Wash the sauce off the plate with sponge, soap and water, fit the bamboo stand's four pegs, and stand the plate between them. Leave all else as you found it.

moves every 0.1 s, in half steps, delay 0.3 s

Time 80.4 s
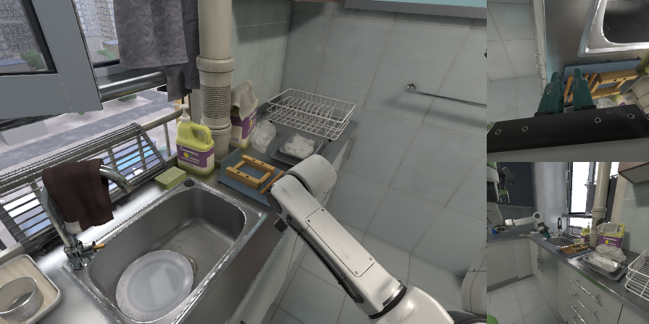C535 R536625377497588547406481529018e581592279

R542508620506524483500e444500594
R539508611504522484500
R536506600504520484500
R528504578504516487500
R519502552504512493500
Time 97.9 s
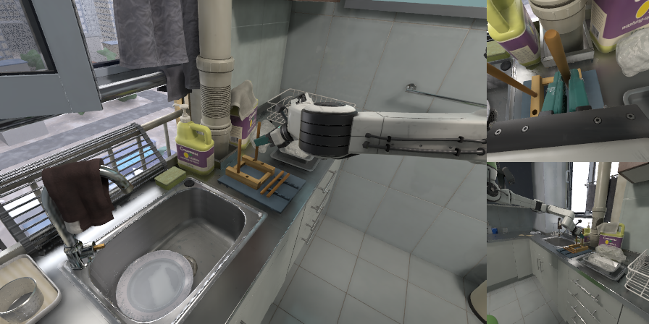C535 R519616457433558547558500582011e542549353

R500514500e501504504
R500514500e501504504
R501510499
R500510500
R500508500
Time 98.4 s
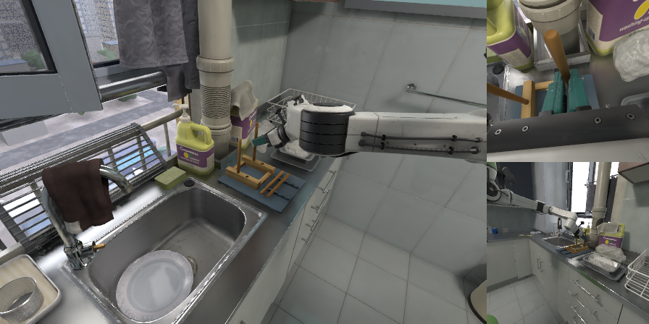C535 R518620461433558547558500582011e543552358

hold
hold
hold
R500504500
R500510500
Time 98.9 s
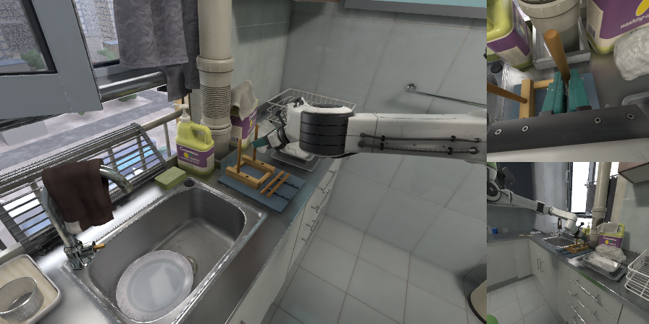C535 R518622461433558547558500582011e544552358

R500518500
R500524500
R500520500
R500510500
R500504500500500500500
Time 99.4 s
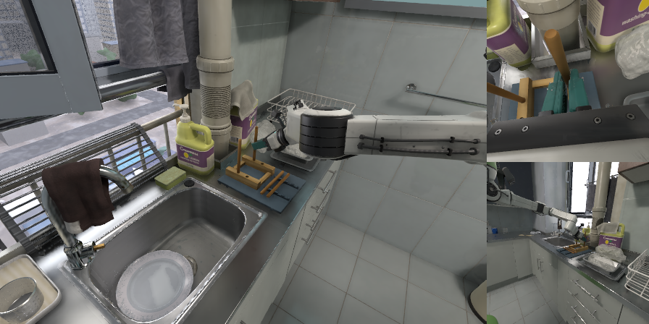C535 R518624461433558547558500582011e544554359

R500502500500500500511
hold
hold
hold
hold
